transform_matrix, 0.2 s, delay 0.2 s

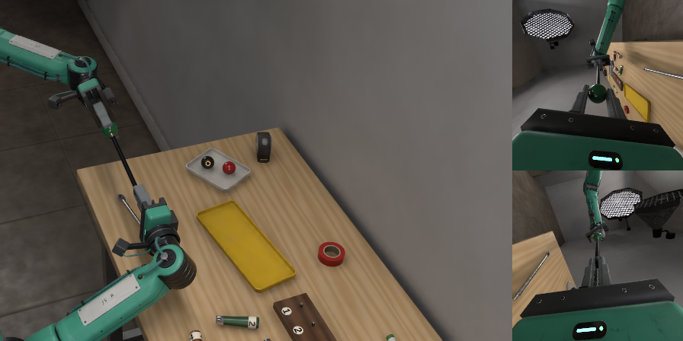R 527 -135 190, 6 99 10, 3 -10 99, 5. L 539 71 211, -5 -100 -9, 32 7 -95, 34. Camera 90 -1257 1265, 42 65 -64, 87 -48 8
right matrix: -0.998 0.028 0.055 0.527 0.052 -0.102 0.993 -0.135 0.034 0.994 0.100 0.190; gripper: 0.005
left matrix: -0.947 0.319 -0.048 0.539 0.073 0.068 -0.995 0.071 -0.314 -0.945 -0.087 0.211; gripper: 0.034

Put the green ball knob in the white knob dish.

right matrix: -0.993 -0.106 0.050 0.527 0.060 -0.094 0.994 -0.133 -0.101 0.990 0.100 0.190; gripper: 0.000
left matrix: -0.967 0.251 -0.047 0.540 0.068 0.075 -0.995 0.079 -0.246 -0.965 -0.089 0.212; gripper: 0.024
